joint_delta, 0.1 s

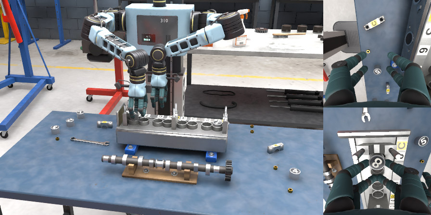R joints 95 4 -108 63 103 -76 -123, 536 5 934, 0 0 -100, -100 1 0, 29, tips 19 -22 131, 19 23 131, -19 7 126, -19 -7 126. L joints 102 27 -114 117 -89 68 87, 367 55 915, 0 -1 -100, 100 0 0, 45, tips 19 30 131, 19 -31 131, -19 -30 131, -19 30 131. Torso joints 716. Base. Camera 1732 321 1516, -90 -17 -41, -18 98 -1

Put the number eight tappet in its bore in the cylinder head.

R494499498497496505499485t500513496i500479492m500498499r500502499 L500500500500500500500499t500500500i500500500m500500500r500501500
